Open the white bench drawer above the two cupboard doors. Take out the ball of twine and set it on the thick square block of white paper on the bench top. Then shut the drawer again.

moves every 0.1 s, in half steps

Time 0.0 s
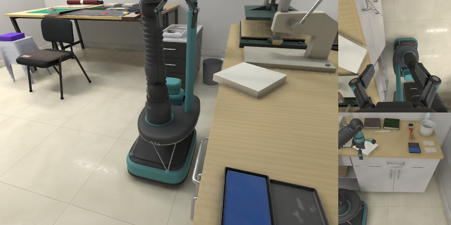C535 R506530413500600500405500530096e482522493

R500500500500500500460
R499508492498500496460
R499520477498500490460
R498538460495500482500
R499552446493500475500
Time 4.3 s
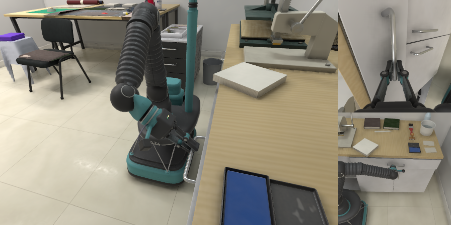C535 R515598350578557474445582517009e478528454

R413500530
R410500530
R408502531
R408502531
R408502531
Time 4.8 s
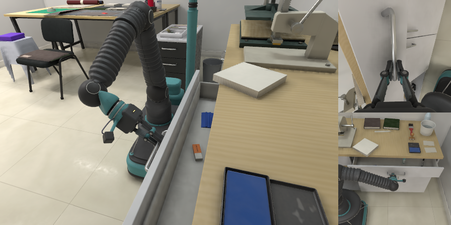C535 R488598358578557474445582517009e472528458

R411502531
R415502529
R427502526
R445502520
R464502516
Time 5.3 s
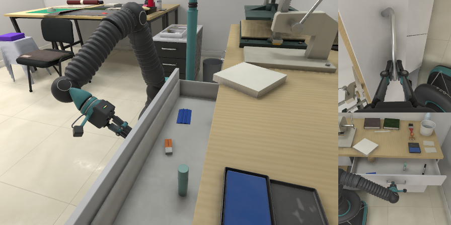C535 R467598365578557474445582517009e465529458

R484502510
R495502506
hold
hold
R498502506
R486502509
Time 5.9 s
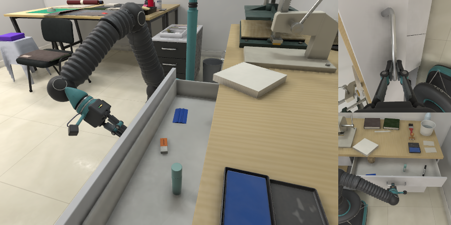C535 R464598366578557474445582517009e465529458

R472502513
R459502517503500500500
R447502520501498501500
R445502520
R450502520503500500522
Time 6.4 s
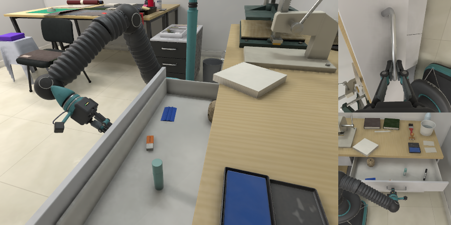C535 R452598369578557475445582517009e460530457

R463502515
R474502512
R488502508
R496502504
hold
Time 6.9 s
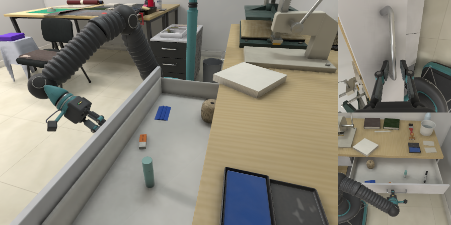C535 R447598371578557475445582518031e458531457

R500498500
hold
hold
R497498500
R485488505
R469474510499498501500
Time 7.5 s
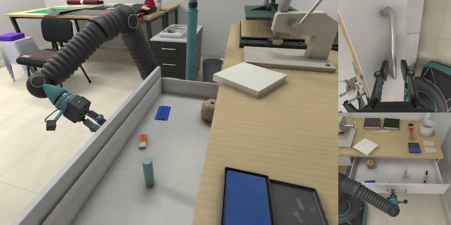C535 R446597372578558475445582518031e457531457

R464448511495496506500
R472426507491494510500
R495410503487492515500
R514406499483488519540
R534414504479486524540
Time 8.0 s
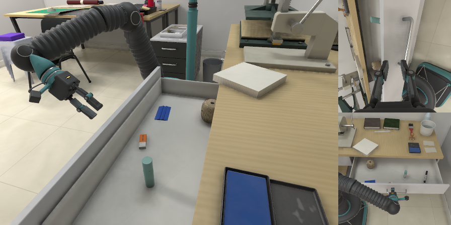C535 R441580374574563475437577508031e461528462

R550430512479486524540
R567454527479486524540
R578478539479486524540
R584496547480486522540
R587506550481488521540
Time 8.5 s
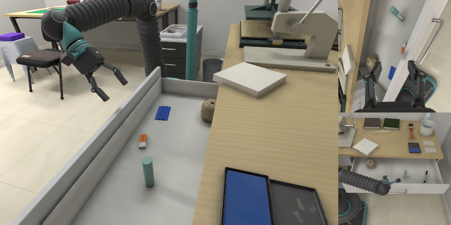C535 R461567381560574470420558483072e477523481

R587510550481488521500
R587510550480486522500
R587512550480486522500
R587510550481488521500
R585510551481488521500
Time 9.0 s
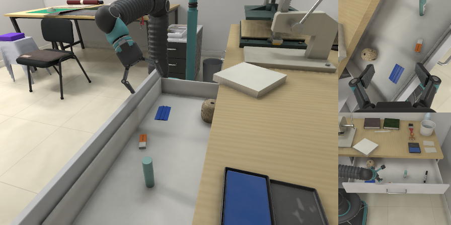C535 R482570393549579463414538466096e489524508

R587510550481488521500
R587510550481488521500
R587508550483488519500
R581508547484488518500
R572508542484488518500
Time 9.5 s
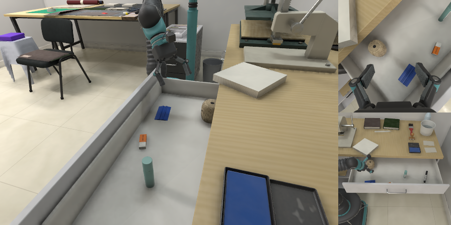C535 R508573408537580453414511451096e479531531

R559506533487490515500
R545504524492494509500
R526502513496496504500
hold
hold
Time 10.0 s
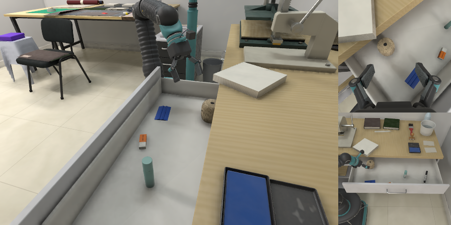C535 R518574413532580449416499446096e467534534

R511516494500494497500
R526534486497486495500
R538548478493480493500
R544558475491476492500
R548562473491474489500
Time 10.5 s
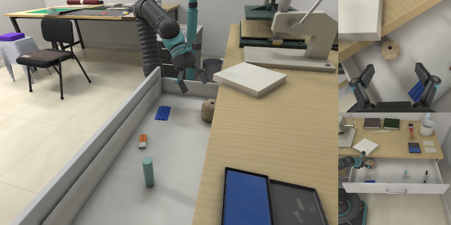C535 R524582410541577450423500436096e469531528

R546560472492476491500
R538550475494482495500
R531542480496488496500
R527536481
R526534480500498497460
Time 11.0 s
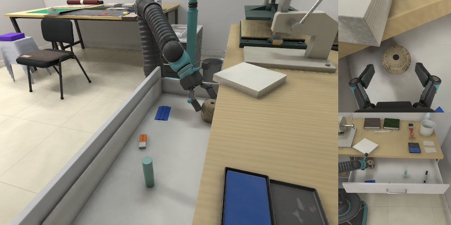C535 R536597402553571454435500424096e473526515

R524530481500498497460
R520524483499500499460
R511514491
R503504497500500500500
R500500500500500500460
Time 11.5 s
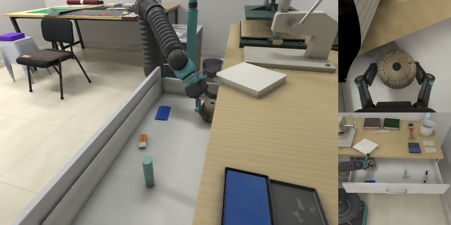C535 R540602399554571454435501424076e475524508

R500500500500500500460
R500500500500500500490
R500500500500500500490
R500500500500500500490
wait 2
R481492507
R460480512
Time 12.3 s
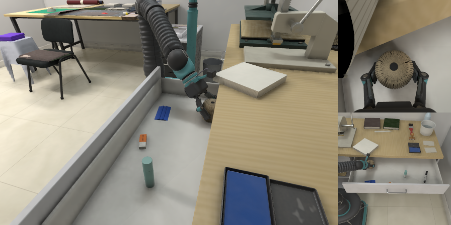C535 R538602399554571454435500424071e475525510

R437466519
R424454523
R432432523
R453414520500500503500
R477400514
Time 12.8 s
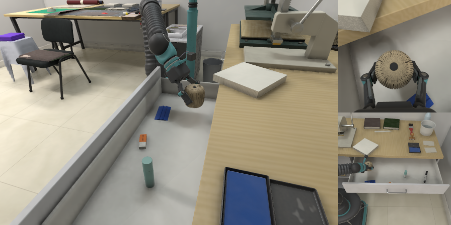C535 R522586405554571454435500424071e477529526

R494394510
R503392508
R507392507
R523398504
R543408500
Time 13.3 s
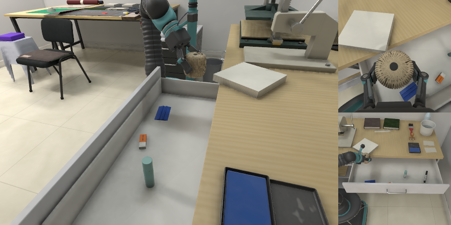C535 R522560407553571454435500424071e476530528

R570436493
R591464487
R604488482
R607500482
R605508481
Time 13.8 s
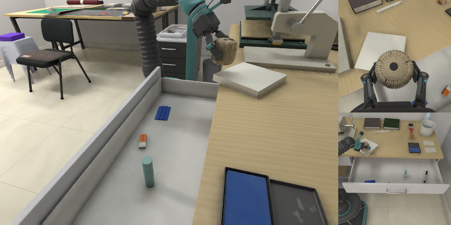C535 R548549404553572454435500424071e469526512

R601508482
R584512486
R563520489
R535528494
R513534498
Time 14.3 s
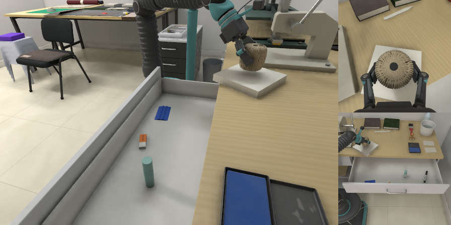C535 R568553400553571454435500424071e474523499

R500522500
hold
hold
hold
R500500500
R500504500
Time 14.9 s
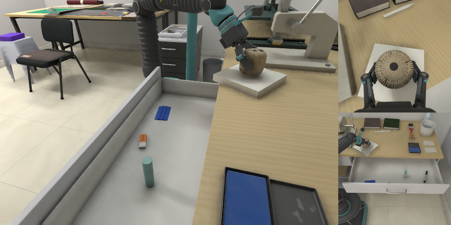C535 R568556400554571454435500424071e474523500

R500510500
R500512500
R500510500
R499510501
R499512501
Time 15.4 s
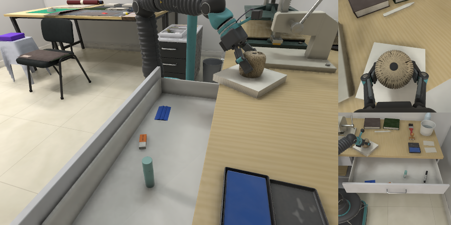C535 R568558400554570454435500424071e473523500

R500500500
hold
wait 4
R500500500500500500525
hold
hold
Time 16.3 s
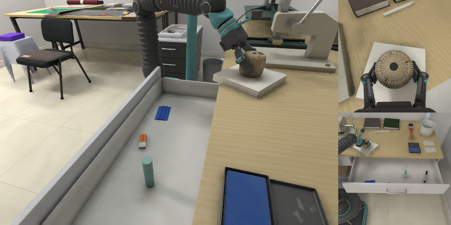C535 R568558400554571454435500424071e474523500

hold
hold
hold
hold
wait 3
R488484511
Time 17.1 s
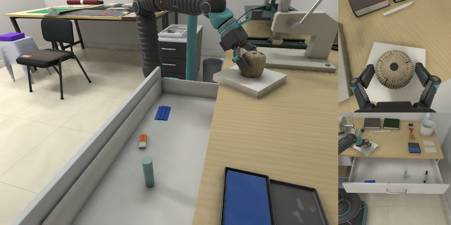C535 R568558400553571454435500424096e474523500

R474468520
R458452530
R444446533
R425456522499498499500
R409478503497498497500
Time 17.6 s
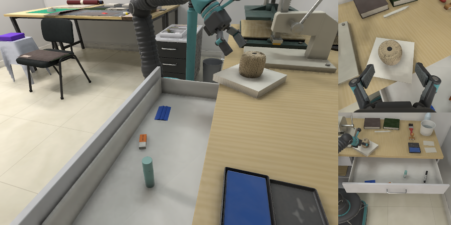C535 R555547407554570454436500424096e467526510

R403500486498500496500
R402514478498500496500
R403520471497500497500
R402518469496500496460
R402520469496500496460
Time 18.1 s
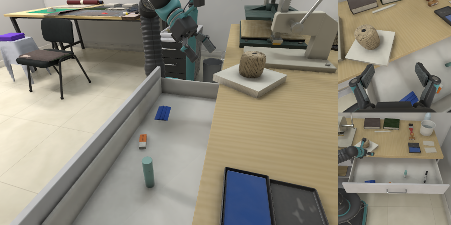C535 R528549402558566453436501423096e476528522

R402520472497500497460
R402522472497498497500
R402522469497498497500
R402522469497500497460
R402520469497500497460
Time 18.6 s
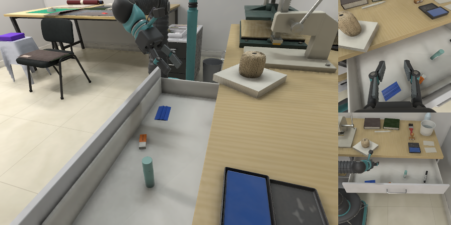C535 R499555394562562451438500422039e489526516

R400520471497500497460
R402522469497500497470
R403522471497500495500
R400520471497498495500
R400520471497498497500
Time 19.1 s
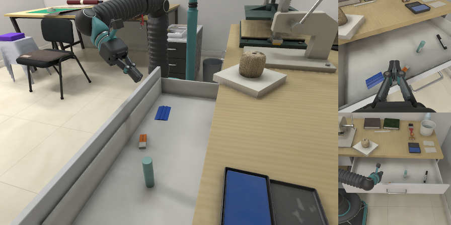C535 R472560386565557450439500421000e488523498

R402522469497500497500
R403524471497500495500
R406528470
R425538474497500497500
R449550479497500497500
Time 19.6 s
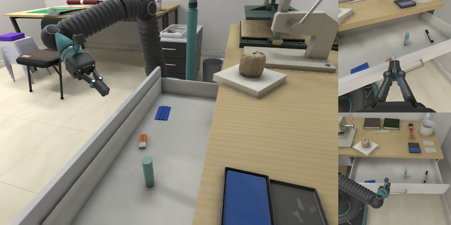C535 R449568379567553449439500420000e475523481

R475560486499500499500
R496566489
R509568492
R515566495
R514554496
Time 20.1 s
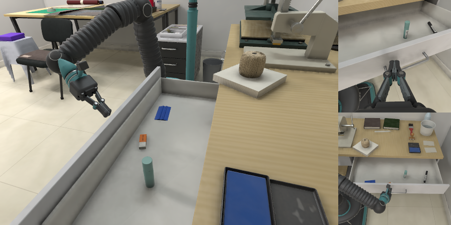C535 R449585377568553449439500420000e471524476

R510542498
R506522500
hold
R500500500
hold
R503500500
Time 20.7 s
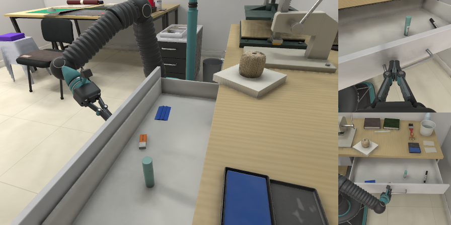C535 R450590377567553449439500421000e470524475

R511498496
R522500493
R533500489
R540500488
R558498482
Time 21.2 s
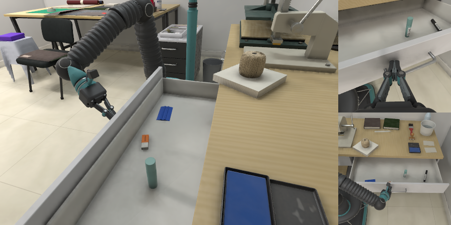C535 R457590374567553448439500421000e472524476

R575498478
R588498473
R592500472
R592500472
R592500474
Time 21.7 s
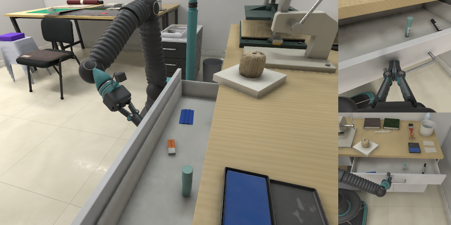C535 R479589367567553449439500421000e478523479

R593500473
R592500472
R590500473
R590498473
R590498473
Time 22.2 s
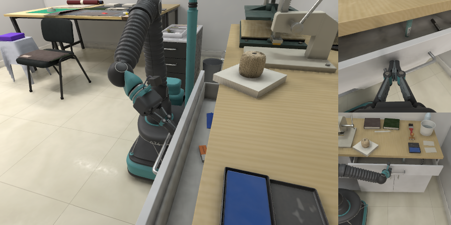C535 R501590360567553448439500421000e481523478

R588498473
R574500477
R558500482
R542500489
R531500492
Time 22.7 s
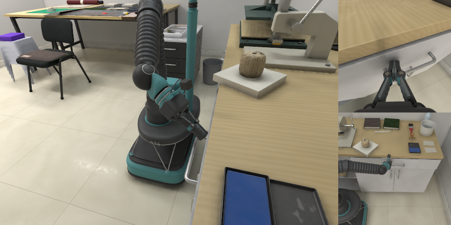C535 R522589354567553448439500421000e483523474

R521500494
R514500496
R510500498
R508500497
R507500498
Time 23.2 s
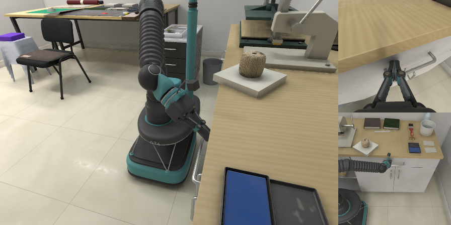C535 R526590353567553448439500421000e483524473

hold
hold
R483496504
R461490511500500500540
R435478520500500500540
R422468525500500500540
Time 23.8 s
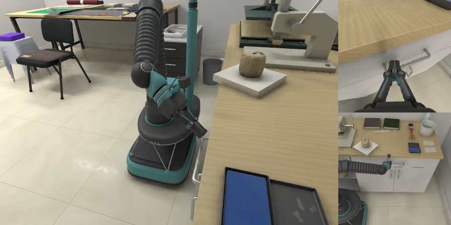C535 R520588355567553449439500421000e482523476

R419460525500500500540
R425456522500500500540
R440464516500500500540
R460476512500500500540
R479488506500500500540
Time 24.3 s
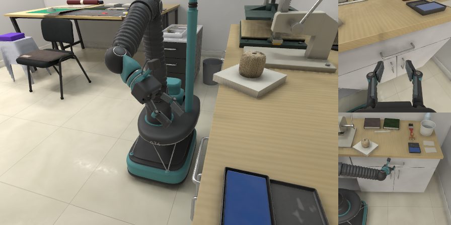C535 R502578360567553448439500421055e481523482

R493496502500500500532
R500500500
hold
hold
hold
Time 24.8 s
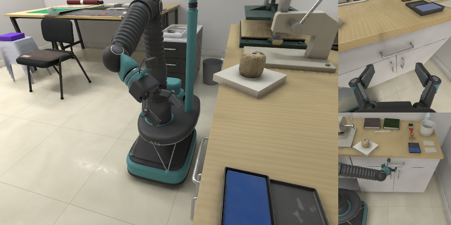C535 R500577361568553448439500421096e481523482

hold
hold
hold
hold
hold
